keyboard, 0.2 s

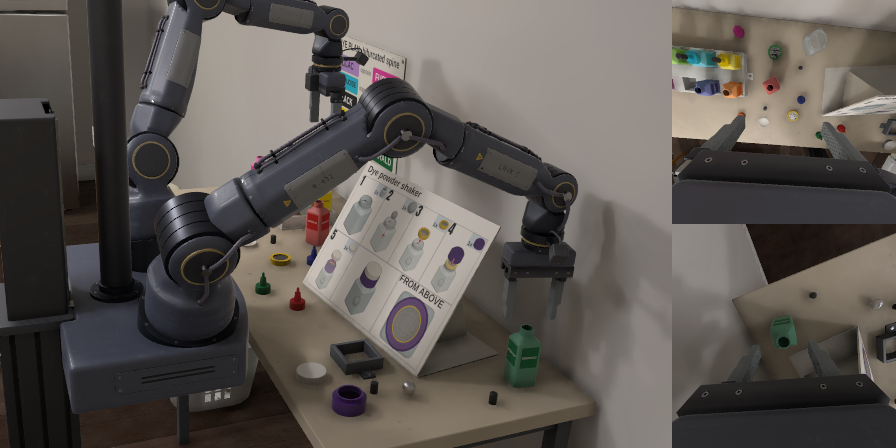R 366 603 1211, 0 100 0, -99 0 -14, 68. L -3 429 1761, 0 100 0, 39 0 -92, 110. Base. Camera 1582, 2 36 93, 100 -6 0

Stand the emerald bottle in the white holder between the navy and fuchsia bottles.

R> f4 q3
